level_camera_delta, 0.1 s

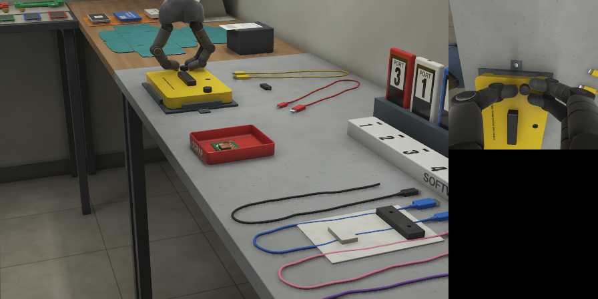R -106 389 1503, 0 100 -1, 94 0 33, 17, tips 0 -20 159, 15 19 160, -15 19 160. Base. Camera 1278, 0 37 93, 100 1 0

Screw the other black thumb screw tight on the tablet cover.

R500500500500501500498t500503500i500497500m500497500 B500500500
